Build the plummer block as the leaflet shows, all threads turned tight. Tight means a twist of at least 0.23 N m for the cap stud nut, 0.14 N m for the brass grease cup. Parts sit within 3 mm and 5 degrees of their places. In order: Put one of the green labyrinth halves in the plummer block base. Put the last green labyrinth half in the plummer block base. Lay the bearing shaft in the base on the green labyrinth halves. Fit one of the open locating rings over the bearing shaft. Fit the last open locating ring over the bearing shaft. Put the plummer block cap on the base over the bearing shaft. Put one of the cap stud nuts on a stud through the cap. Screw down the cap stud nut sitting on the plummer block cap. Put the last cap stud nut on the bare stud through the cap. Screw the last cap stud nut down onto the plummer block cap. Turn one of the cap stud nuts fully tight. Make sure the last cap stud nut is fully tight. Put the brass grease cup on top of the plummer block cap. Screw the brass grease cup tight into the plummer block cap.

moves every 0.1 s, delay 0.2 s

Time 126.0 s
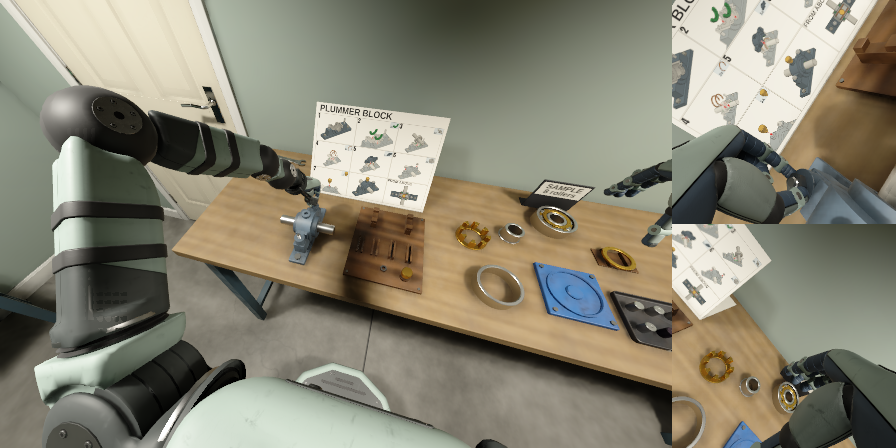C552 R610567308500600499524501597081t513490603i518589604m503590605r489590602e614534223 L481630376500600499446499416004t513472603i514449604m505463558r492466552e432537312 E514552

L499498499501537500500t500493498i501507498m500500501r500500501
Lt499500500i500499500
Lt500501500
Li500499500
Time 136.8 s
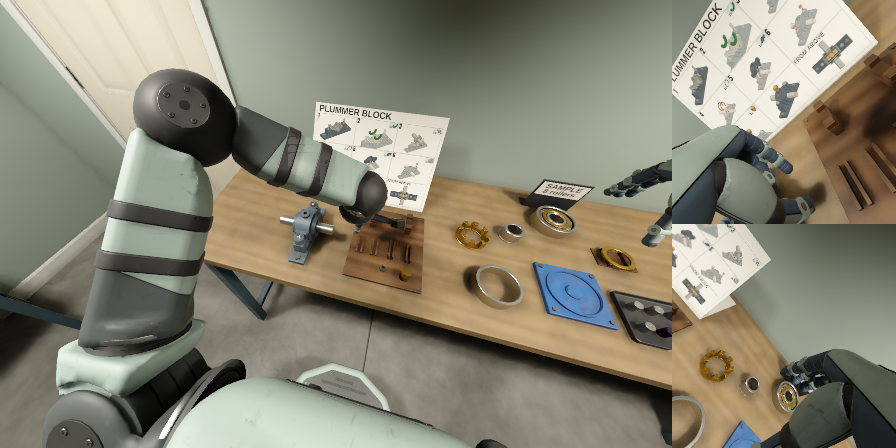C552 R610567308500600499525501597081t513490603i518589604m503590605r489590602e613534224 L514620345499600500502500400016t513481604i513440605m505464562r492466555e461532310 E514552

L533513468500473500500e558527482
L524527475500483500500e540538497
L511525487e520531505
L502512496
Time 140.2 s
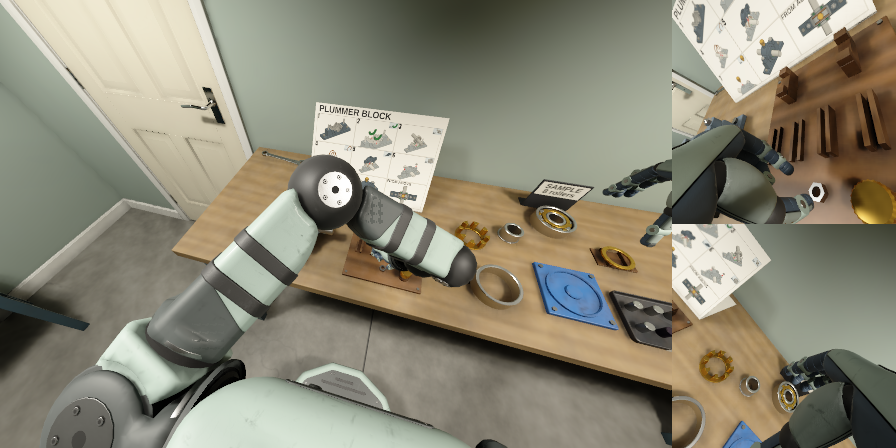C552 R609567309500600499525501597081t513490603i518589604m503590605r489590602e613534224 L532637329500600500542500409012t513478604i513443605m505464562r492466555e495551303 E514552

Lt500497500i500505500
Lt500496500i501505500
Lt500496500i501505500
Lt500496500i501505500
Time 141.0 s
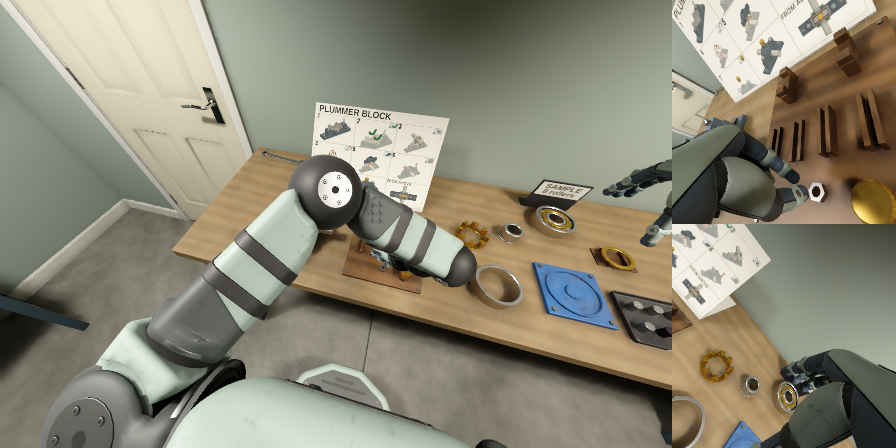C552 R609567309500600499525501597081t513490603i518589604m503590605r489590602e613534224 L532637329500600500542500409000t513469604i514454606m505464562r492466555e495551303 E514552

Lt500496500
Lt500502500i499495500
L499499499t500506500i499492500
L499498499t500510500i499489500
Lt500512500i499488500
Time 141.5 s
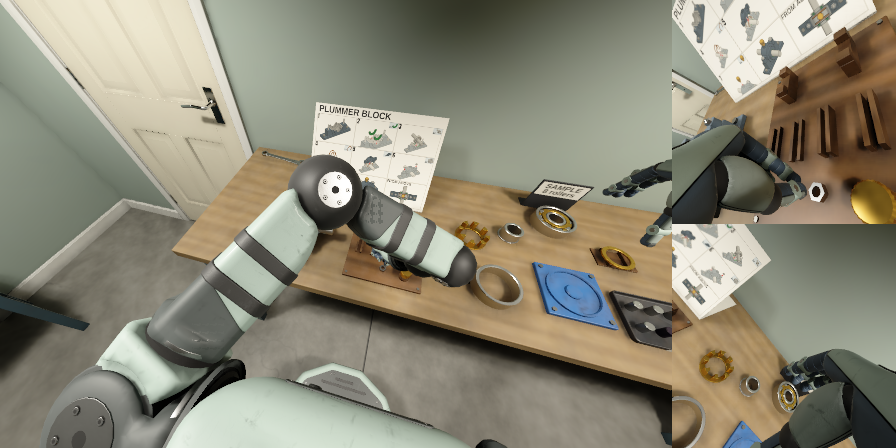C552 R609567309500600499525501597081t513490603i518589604m503590605r489590602e613534224 L532637329500600500542500409000t513467605i514456605m505464562r492466555e495551303 E514552

L498498499t500510500i499490500
hold
Li500497500
hold
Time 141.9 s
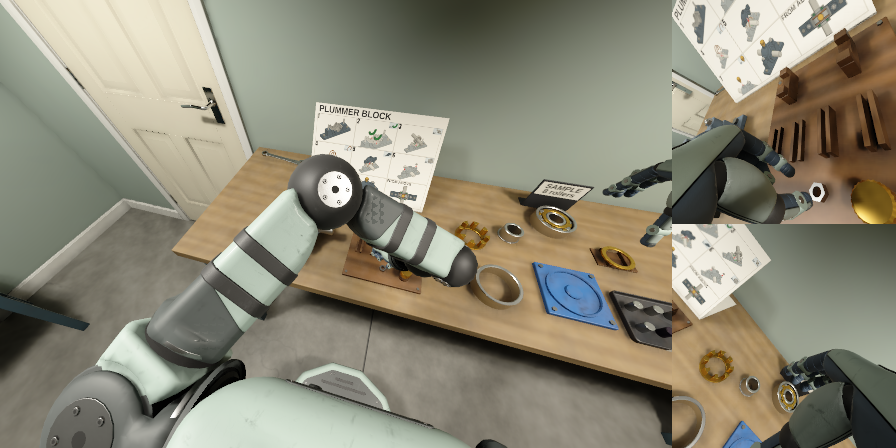C552 R609567309500600499525501597081t513490603i518589604m503590605r489590602e613534224 L532637329500600500542500409012t513478605i513444605m505464562r492466555e495551303 E514552

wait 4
Lt500495500i500503500
Lt500493500i500505500
hold
Lt500494500i500505500
Lt500495500i500505500
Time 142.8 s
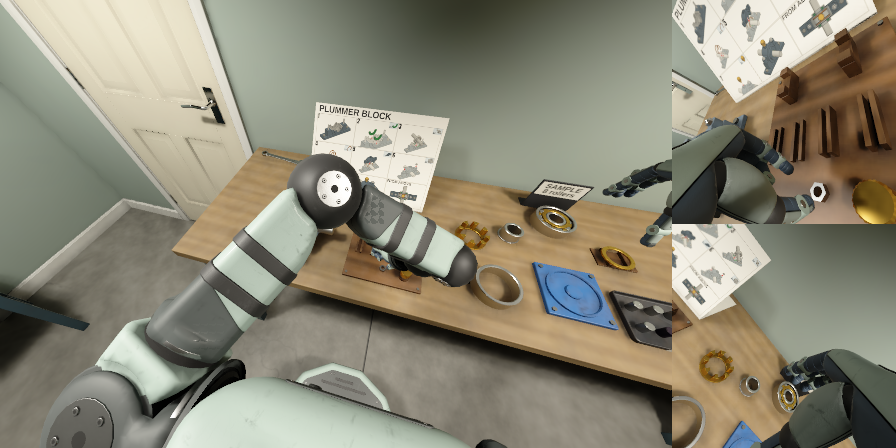C552 R609567309500600499525501597081t513490603i518589604m503590605r489590602e613534224 L532637329500600500542500409012t513478605i513443605m505464562r492466555e495551303 E514552

Lt500495500i500505500
Lt500495500i500505500
L499495499t500495500i501505500
L499486499t500495500i501505500
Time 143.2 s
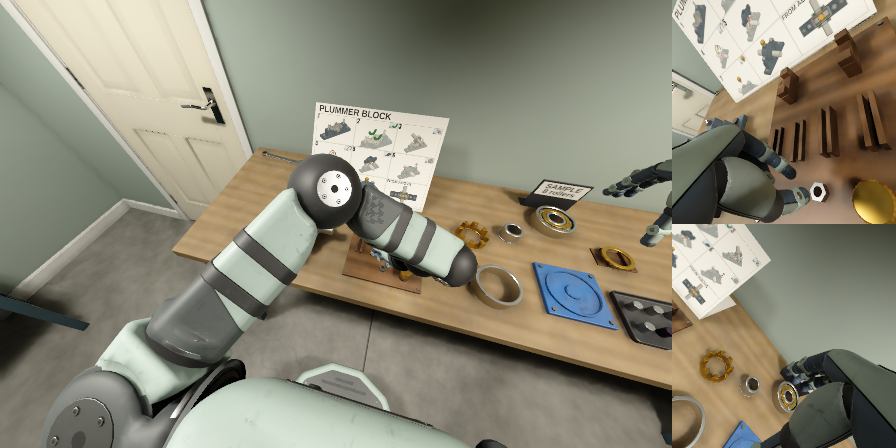C552 R609567309500600499525501597081t513490603i518589604m503590605r489590602e613534224 L532637329500600500542500409003t513471605i513448605m505464562r492466555e495551303 E514552

L499484500t500494500i501505500
Li500505500
L498497499t500496499i500504499
Lt500491497i501509497m500500499r500500499
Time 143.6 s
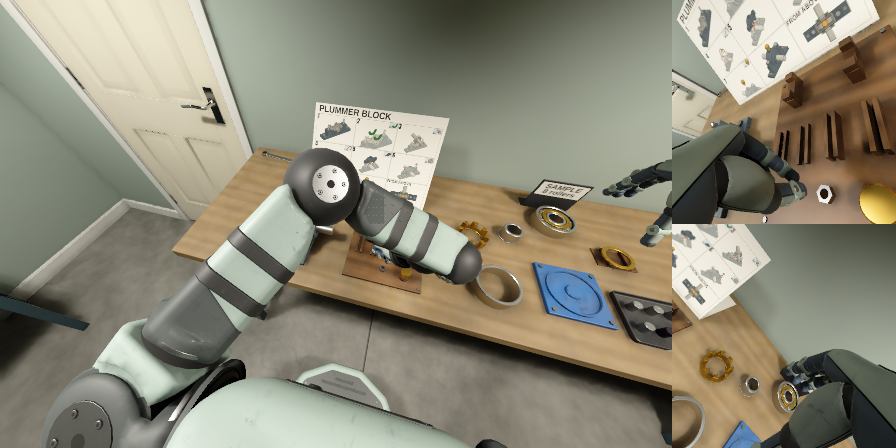C552 R609567309500600499525501597081t513490603i518589604m503590605r489590602e613534224 L532633329500600500542500409000t513466605i514454606m505464562r492466555e494548303 E514552

Lm500500497r500500497
Lt501494498i501506498
Lm500500497
L499500499500503500500t501497498i501503499e501496497
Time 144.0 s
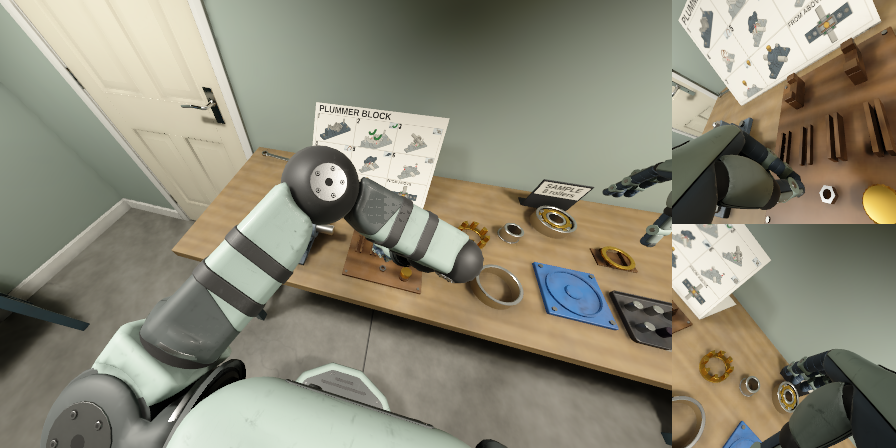C552 R609567309500600499525501597081t513490603i518589604m503590605r489590602e613534224 L532632329500600500542500409000t512464605i514456606m505464560r492466553e494548303 E514552

L499500499500509500500t500504499i500496500m500500501r500500501e498490496
L499501499500517500500t500514500i499488500m500500503r500500502e493484496
L498501500500525499500t500517500i499485500m500500504r500500503
L498502499500530499500t500514500i499487500m500500502
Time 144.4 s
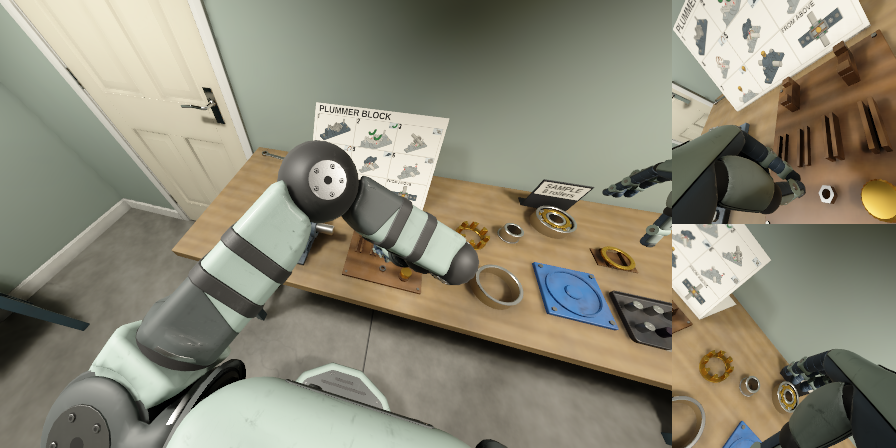C552 R609567309500600499525501597081t513490603i518589604m503590605r489590602e613534224 L532632329500600500534500406000t512466604i514454606m505464559r492466553e493546302 E514552

L498502499500531499500i499493500m500500501
L499502500500531500500
L499502499500532500500
L499502499500532499500e472493511
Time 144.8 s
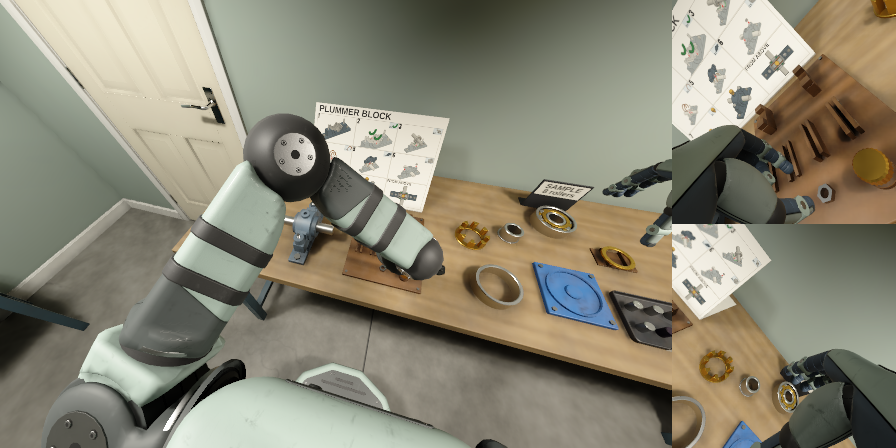C552 R609567309500600499524501597081t513490603i518589604m503590605r489590602e613534224 L532634329500600500492500400017t512481604i513440606m505464562r492466555e486540304 E514552

L499501499500532499500
L499501499501532499500
L499502499500532499500
L499502500500532499500t500499500
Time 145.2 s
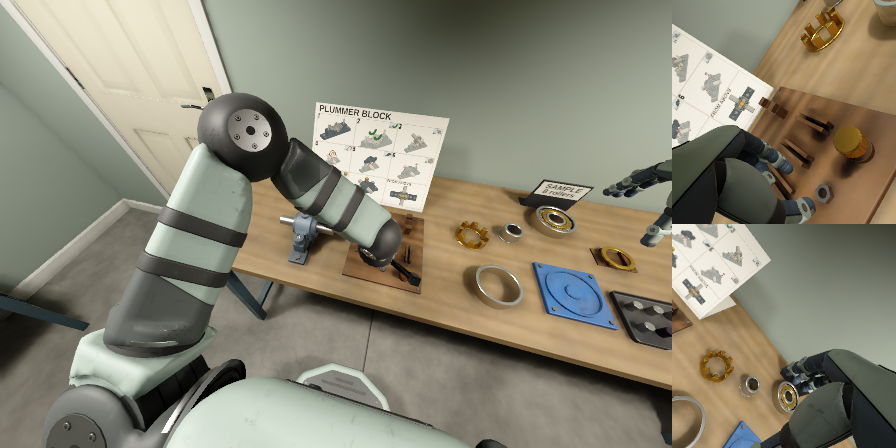C552 R610567309500600499525501597081t513490603i518589604m503590605r489590602e613534224 L532635329500600500453500412017t512482604i513440606m505464562r492466555e474537309 E514552

L499501500500532499500
L499501499500532500500
L500501499501532500500
L500502499501530499500
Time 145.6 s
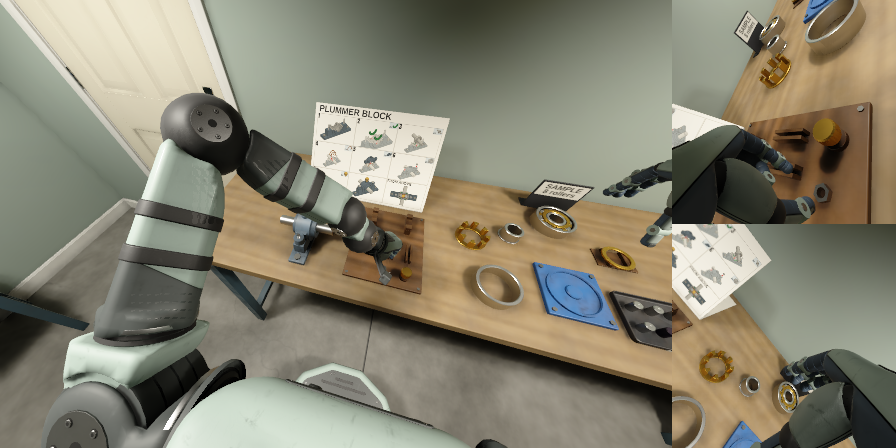C552 R610567309500600499524501597081t513490603i518589604m503590605r489590602e613534224 L532636329500600500416500446017t513481604i513440606m505464562r492466555e461539314 E514552

L499501499500523499500
L498501500500515500500
L499500499500507500500
hold
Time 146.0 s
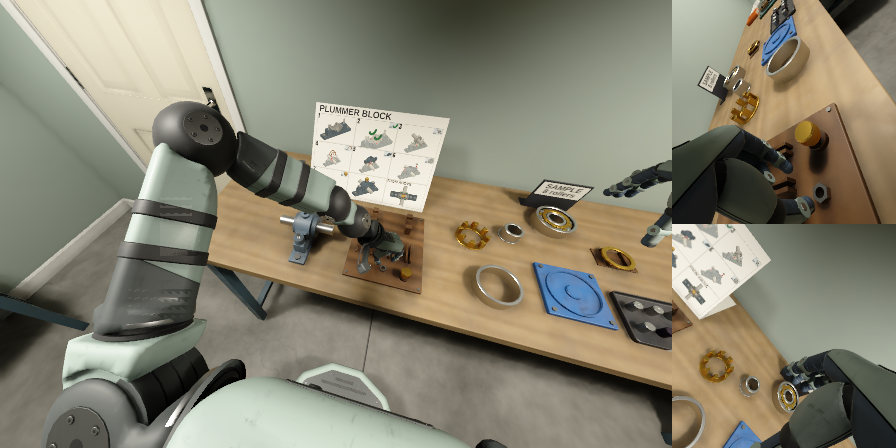C552 R610567308500600499525501597081t513490603i518589604m503590605r489590602e613534224 L532637329500600500402500481016t513481604i513440606m505464562r492466555e455542317 E514552

hold
hold
L498505499
L498512499500501500500
L499518499
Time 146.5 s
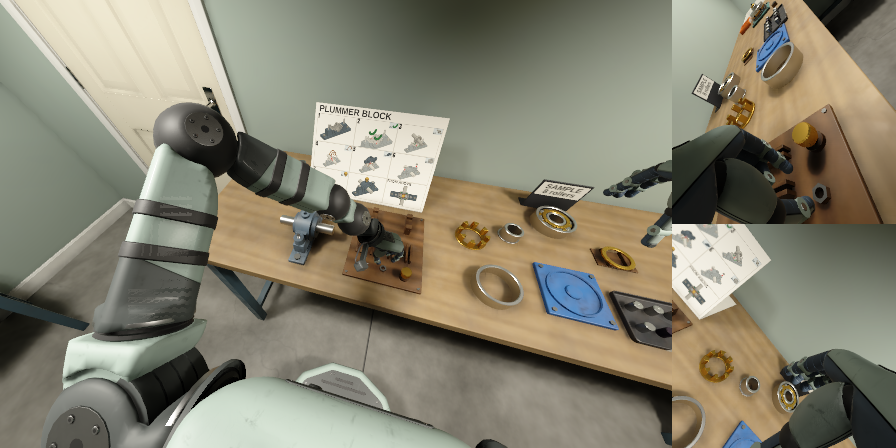C552 R610567308500600499525501597081t513490603i518589604m503590605r489590602e613534224 L532637329500600500401500485016t513481604i513440606m505464562r492466555e455543317 E514552

L499520499
L499517499
L499511499
L499505499
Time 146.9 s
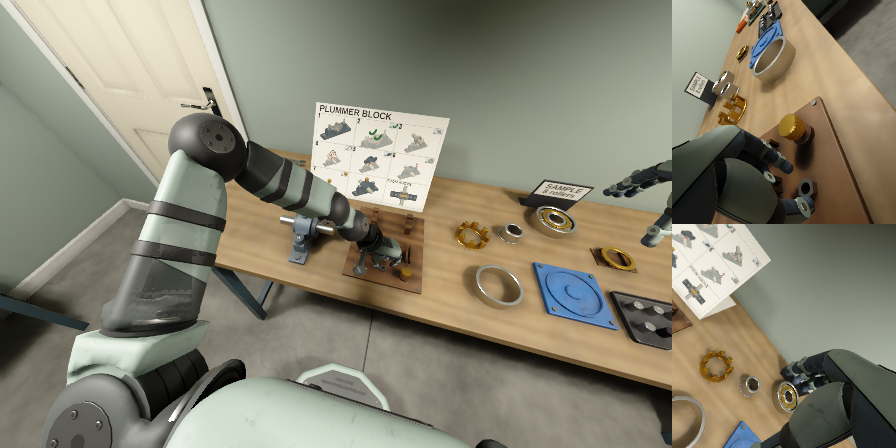C552 R610567308500600499525501597081t513490603i518589604m503590605r489590602e613534224 L532644329500600500401500486016t513481604i513440606m505464562r492466555e456547319 E514552

hold
hold
Lt500499500i500502500
Lt500496500i500505500
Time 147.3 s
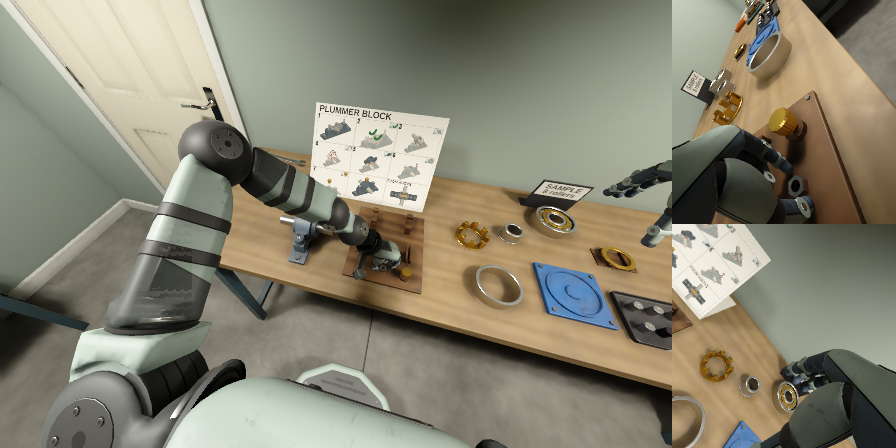C552 R610567308500600499525501597081t513490603i518589604m503590605r489590602e613534224 L532646329500600500401500486016t513481604i512441605m505464562r492466555e457549320 E514552

hold
Lt500496500i500506500
Lt500496500i501506500
L497502500i501507499
Lt500497500i501508499
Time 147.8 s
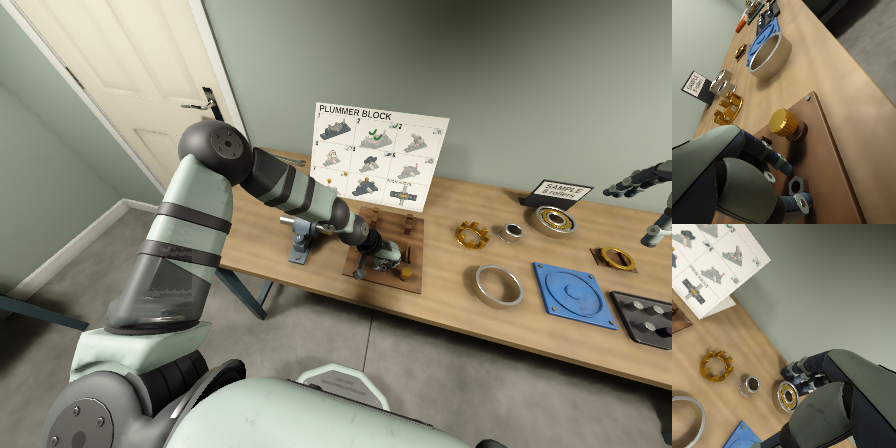C552 R610567309500600499525501597081t513490603i518589604m503590605r489590602e613534224 L533646329500600500401500486012t513477604i512443606m505464562r492466555e457549320 E514552

L497502499t500497500
Lt500501500i500501499
Lt500496499i501506498
Lt501492498i502510497m500500498r500500498
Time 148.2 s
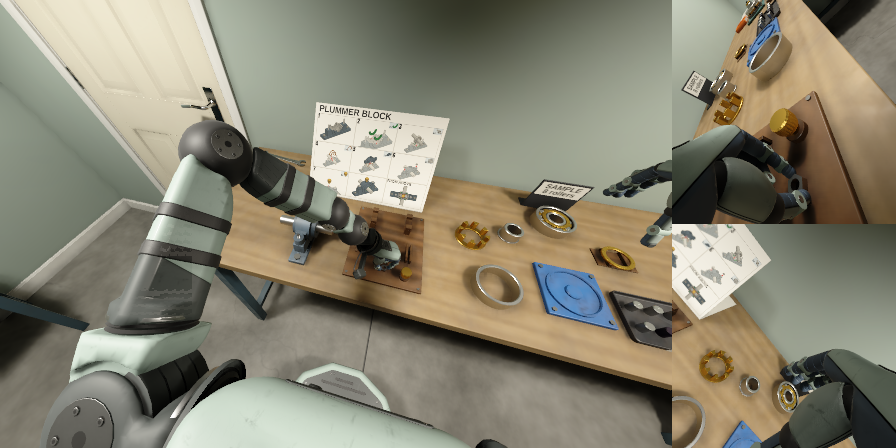C552 R610567309500600499525501597081t513490603i518589604m503590605r489590602e613534224 L533646329501600500401501486007t513475604i513447606m505464562r492466555e457549320 E514552

Lt501489497i502512497m500500497
Lr500500497
Lt501489497m500500497
Lr500500498
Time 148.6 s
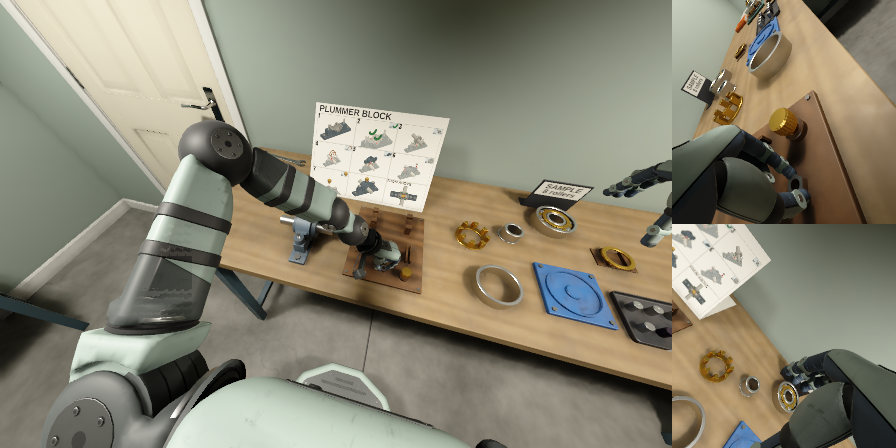C552 R610567309500600499525501597081t513490603i518589604m503590605r489590602e613534224 L533646329500600500401500486005t513474604i513449605m505463560r492466554e457549320 E514552

Lm500500497r500500498
hold
L497500499m500500497r500500498
L497491499
L498479499i501511496m500500498r500500498
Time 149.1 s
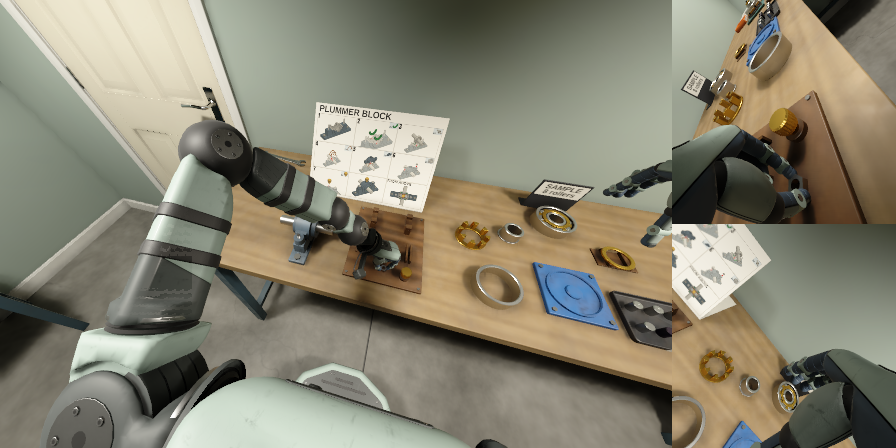C552 R610567309500600499525501597081t513490603i518589604m503590605r489590602e613534224 L533646329500600500401500486005t513474604i513449605m505463556r492466551e457549320 E514552

L499462500e489478491
L497453500m500499498r500499498
L489453501500497500500
L482460503500491500500
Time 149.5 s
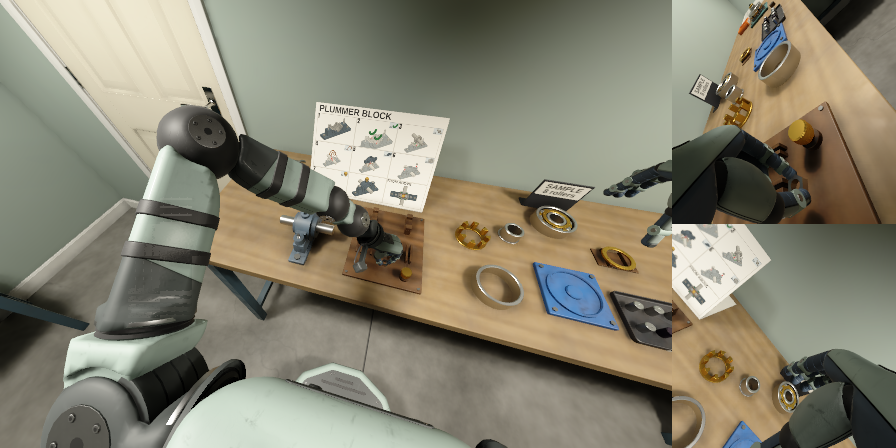C552 R610567308500600499525501597081t513490603i518589604m503590605r489590602e613534223 L532636329500600500401500486005t513474604i513449605m505463554r492466549e455544318 E514552

L477473506500481500500
L475485507500473500500r500499499
L471493507500468501500
L468497508500467501500
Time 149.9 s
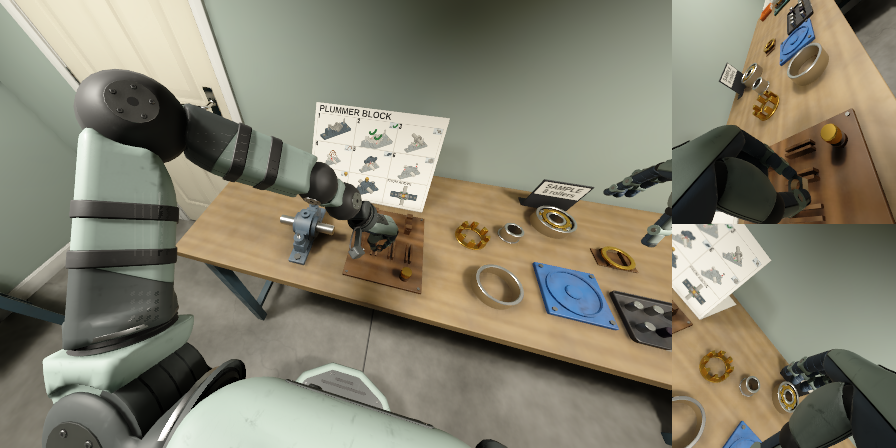C552 R610567308500600499524501597081t513490603i518589604m503590605r489590602e613534224 L526622330500600500404500472006t513474604i513449605m505462553r492465548e446533311 E514552

L466499509500467500500
L465499509500467500500
L464499509500467500500e502491492
L464500509500467501500
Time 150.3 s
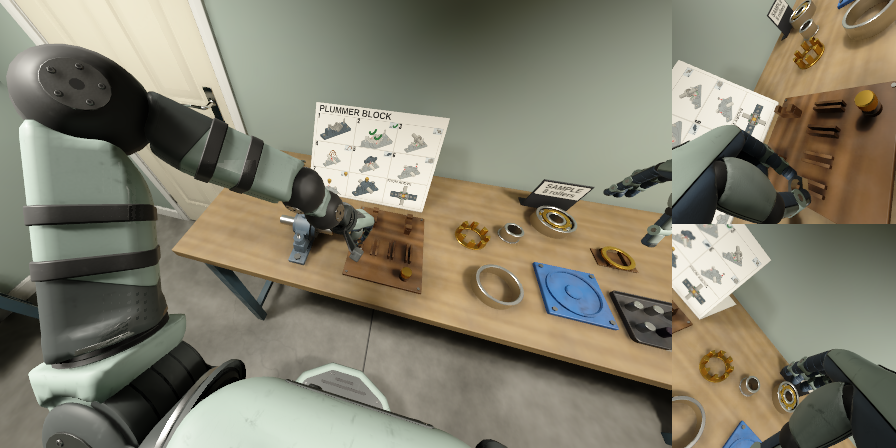C552 R610567309500600499524501597081t513490603i518589604m503590605r489590602e613534224 L512620334500600500431500428006t513474604i513449605m505462553r492464547e442527306 E514552

L465500509500467501500
L465500509500467500500
L465500509500467500500
L465500509500467500500
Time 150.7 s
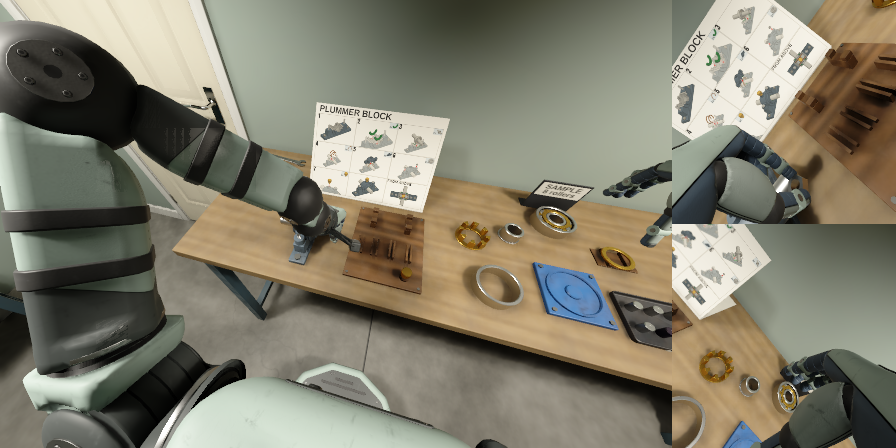C552 R610567309500600499525501597081t513490603i518589604m503590605r489590602e613535224 L499620338500600500466500406006t513474604i513449605m505462553r492464547e445522302 E514552

L466500509500467501500
L468500508500467501500
L472501506500467500500
L476502505500469500500e511506506
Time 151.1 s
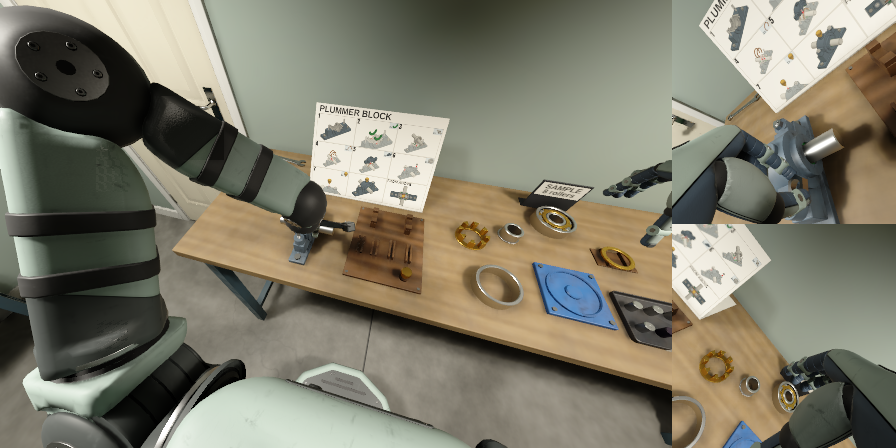C552 R610567309500600499525501597081t513490603i518589604m503590605r489590602e613535224 L485620342500600500513500401006t513474604i513449605m505462553r492464547e449520300 E514552

L479505505500480500500
L482507504
L488505502500499500500
L495502500
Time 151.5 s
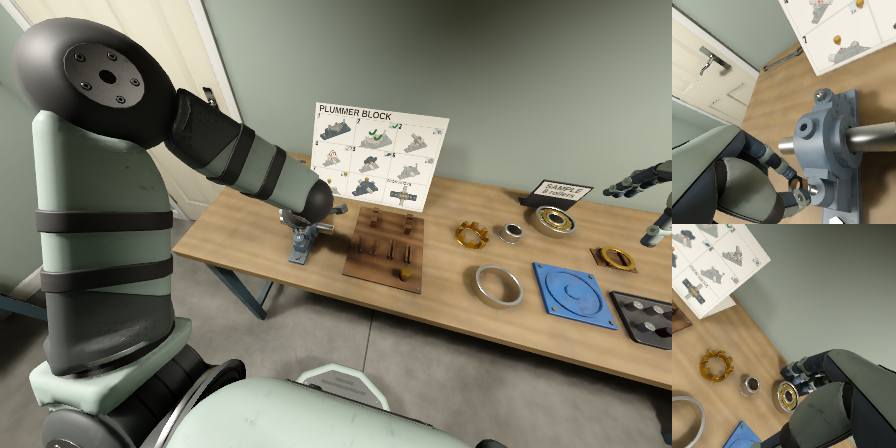C552 R610567309500600499525501597081t513490603i518589604m503590605r489590602e613535224 L473622345500600500553500415006t513474604i513449605m505462553r492464547e452522302 E514552

hold
hold
hold
hold
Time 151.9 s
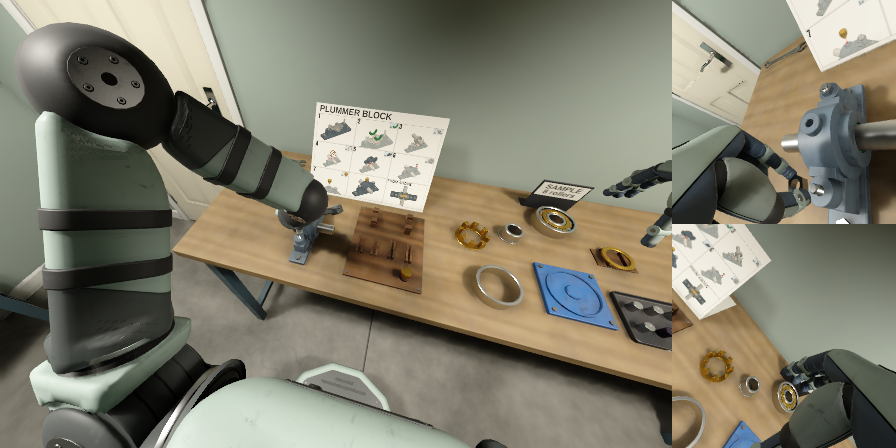C552 R610567309500600499524501597081t513490603i518589604m503590605r489590602e613535224 L472623345500600500553500415006t513474604i513449605m505462553r492464547e451523303 E514552

L499502500
L500505500
L500508500
L500510499
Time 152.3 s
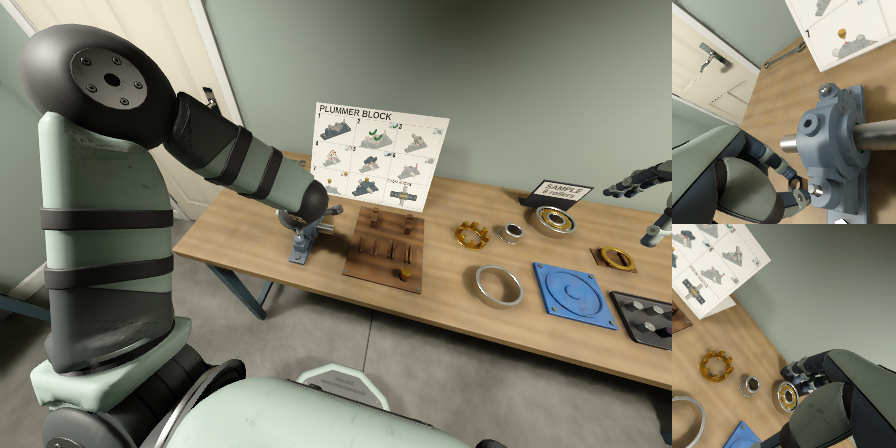C552 R610567309500600499525501597081t513490603i518589604m503590605r489590602e613535224 L472623345500600500553500415006t513474604i513449605m505462553r492464547e452523303 E514552

L499508499
L498506500
L498504499t501488496i502510497
L499504499
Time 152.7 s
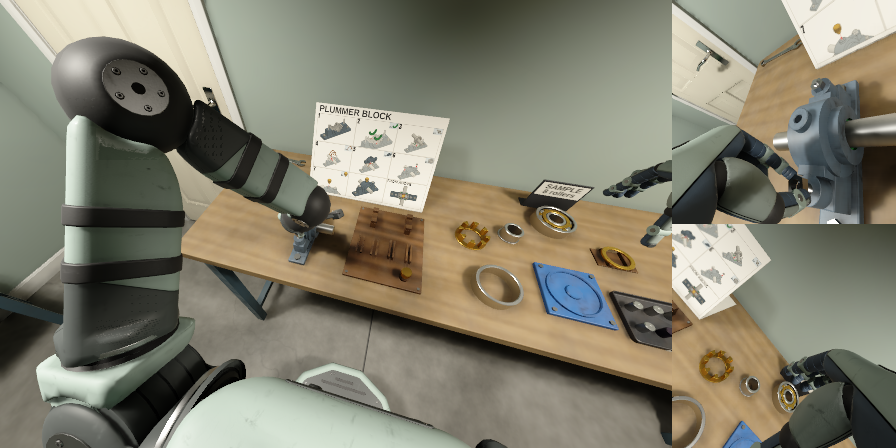C552 R610567309500600499525501597081t513490603i518589604m503590605r489590602e613535224 L472627345500600500553500415006t513474604i513449605m505462553r492464547e453525305 E514552

hold
hold
hold
L499501500500523500500t502483494i502516494
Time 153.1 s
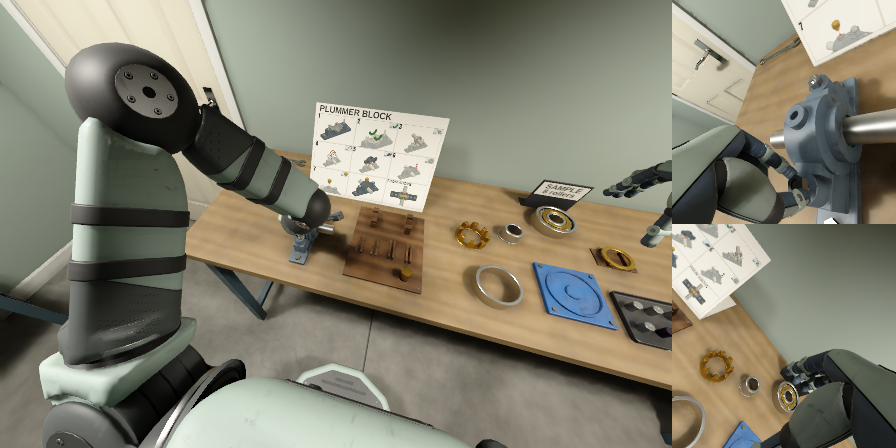C552 R610567309500600499525501597081t513490603i518589604m503590605r489590602e613535224 L472628345500600500553500415005t513474604i514449606m505462553r492464547e454526306 E514552

L498502499500545499500t503481493i503519493e455495495
L498502498500552498500t503480492i503519492e450491488
L498501499500548499500e458492484
L499501499500547499500e465495485
